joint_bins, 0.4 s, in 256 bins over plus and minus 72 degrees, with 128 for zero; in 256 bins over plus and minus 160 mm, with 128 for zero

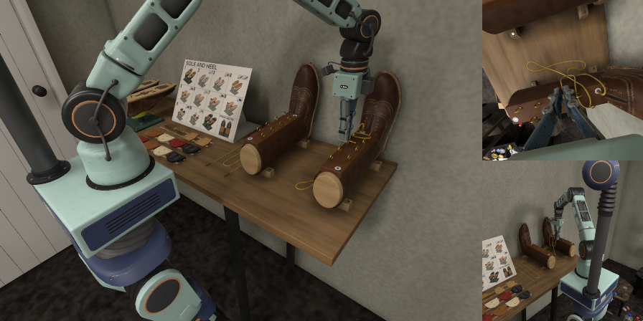R joints 31 43 0 78 0 58 -121, 539 -303 159, 1 0 -100, 100 1 1, 6. Torso joints 438. Base. Camera -147 -558 534, 60 59 -54, 66 -75 -8

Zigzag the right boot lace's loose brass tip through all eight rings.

134 132 132 119 133 138 122 0 128 128 128 128
